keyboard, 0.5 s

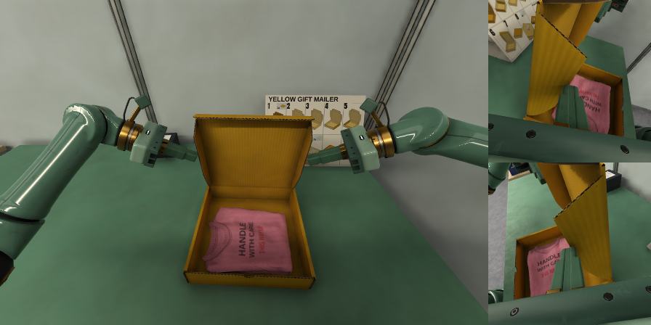R 168 274 367, -86 47 20, 22 -1 98, 0. L -130 273 380, 87 47 13, 15 0 -99, 0. Base. Head 0 38. Camera 526, 0 61 79, 100 0 0

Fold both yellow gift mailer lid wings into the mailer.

R> a1 f17 s35 L> d1 f17 s37
